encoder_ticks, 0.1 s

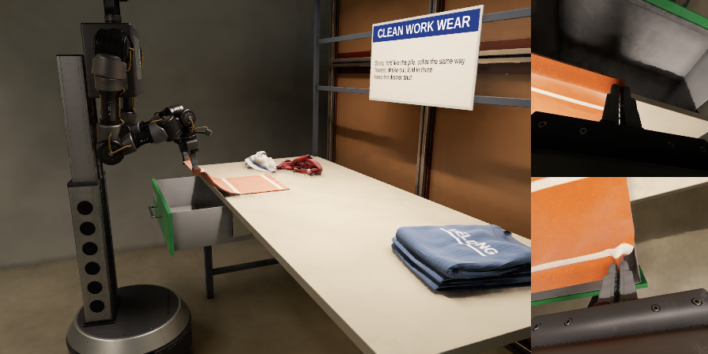R joints -12 -7 -10 125 -26 -107 -158, 339 -144 952, 16 4 -99, 17 -98 -1, 4. L joints -9 -3 -29 122 -38 -112 -103, 303 68 952, 17 3 -99, -26 97 -2, 4. Torso joints 944. Base. Camera 295 -1889 1340, 19 95 -24, 98 -19 -1
1915,1974,1940,3475,1748,834,253,4,1946,2009,1723,3436,1621,776,876,4,944,0,0,2048

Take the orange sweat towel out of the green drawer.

1925,1973,1942,3463,1749,833,252,0,1953,2005,1729,3425,1624,776,869,0,944,11,0,2048
